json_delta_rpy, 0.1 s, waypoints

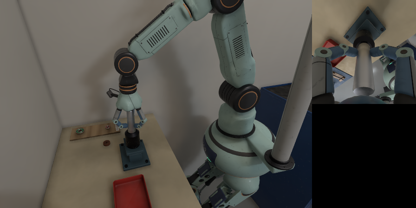R 416 36 161, 0 0 -100, -92 -39 0, 27, tips 0 -22 132, 19 11 133, -19 11 133. Base. Camera 395 576 570, -12 -85 -51, -99 14 0

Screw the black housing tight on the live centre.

{"arm": {"position": {"x": 0.2, "y": 0.4, "z": 0.4}, "rotation": {"roll": 0.0, "pitch": 0.0, "yaw": 26.2}, "grip": 0.22, "thumb": {"thumb_x": 0.0, "thumb_y": -2.1, "thumb_z": 0.0}, "index": {"index_x": 2.4, "index_y": 0.5, "index_z": -0.5}, "middle": {"middle_x": -2.2, "middle_y": 0.7, "middle_z": -0.3}}, "base": {"forward": -0.5, "left": -0.1, "turn_left": 0.0}}
